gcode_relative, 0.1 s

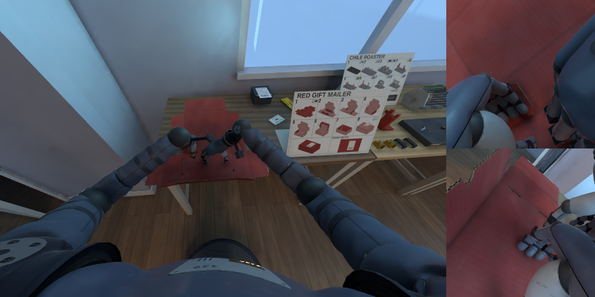R 503 74 817, 1 1 -100, -14 99 1, 74, tips 15 2 124, 21 92 125, 4 91 125, -12 93 121, -27 92 108. L 533 182 833, -8 -1 -100, -98 -17 9, 33, tips 15 -23 124, 21 -69 125, 4 -71 125, -12 -72 122, -28 -74 109. Base. Head 5 52. Camera 120 5 1405, 62 6 -78, 9 -100 0

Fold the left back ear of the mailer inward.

T1 G91 G1 X0.0 Y0.0 Z0.0 A0.0 B0.0 C0.0 S81.4
T1 M100 (middle) 0.7 1.3 -0.9
T2 G91 G1 X-5.0 Y6.6 Z8.8 A-1.6 B-1.0 C0.0 S33.5
